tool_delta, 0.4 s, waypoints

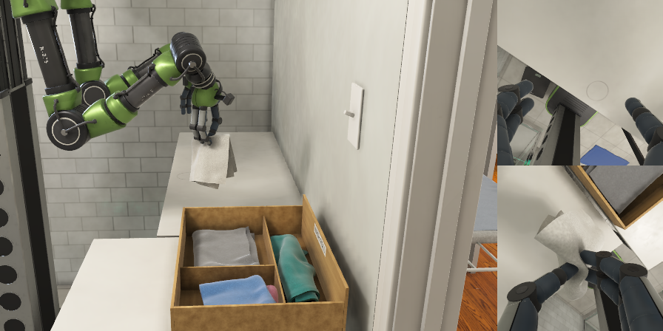R -102 363 1277, 0 100 1, -54 1 -84, 0, tips 0 -10 144, 12 8 146, -12 7 145. L -180 404 1733, 0 100 0, 59 0 -81, 110, tips 0 64 145, 12 -63 146, -12 -63 147. Base. Camera 602, 0 32 95, 100 -1 0

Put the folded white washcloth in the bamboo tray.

R529608488499500534499t500529482i500477488m500479488 L500500500500500500501t500500500i500500500m500500500 B500500500
